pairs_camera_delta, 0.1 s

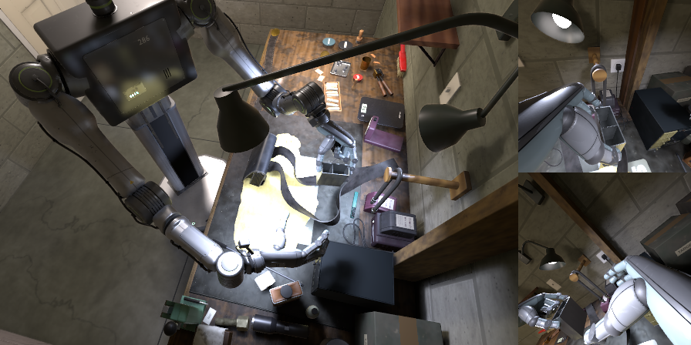R 134 156 795, 51 -64 58, 86 42 -29, 108, tips 18 -7 148, 25 118 149, 5 119 150, -15 120 144, -33 118 125. L 249 -12 889, -4 89 46, -99 -9 8, 55, tips 17 -6 148, 18 -103 150, 8 -53 75, -12 -51 66, -26 -49 61. Camera 1886, -5 -50 -87

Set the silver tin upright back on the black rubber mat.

R: position x=-1 y=+3 z=-1 rotation rx=-0.1 ry=+0.0 rz=+0.1 grip=+1 thumb thumb_x=+1 thumb_y=-1 thumb_z=+0 index index_x=+0 index_y=-1 index_z=+0 middle middle_x=+0 middle_y=+0 middle_z=+0 ring ring_x=+0 ring_y=+0 ring_z=+0 little little_x=+0 little_y=+0 little_z=+0 | L: position x=+23 y=-33 z=+42 rotation rx=-0.1 ry=-6.1 rz=-10.9 grip=-15 thumb thumb_x=+1 thumb_y=-23 thumb_z=-1 index index_x=+1 index_y=+20 index_z=-1 middle middle_x=+0 middle_y=+0 middle_z=+0 ring ring_x=+0 ring_y=+0 ring_z=+0 little little_x=+1 little_y=+1 little_z=+1
